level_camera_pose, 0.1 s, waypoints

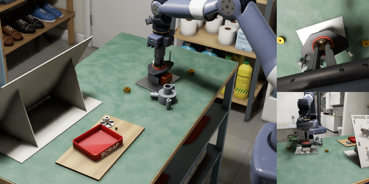R 113 870 1608, 0 100 0, 64 0 77, 15. Camera 969, 2 54 84, 100 -3 0
R528717652500600500564500577015

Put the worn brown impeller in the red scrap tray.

R528712652500600500564500577000
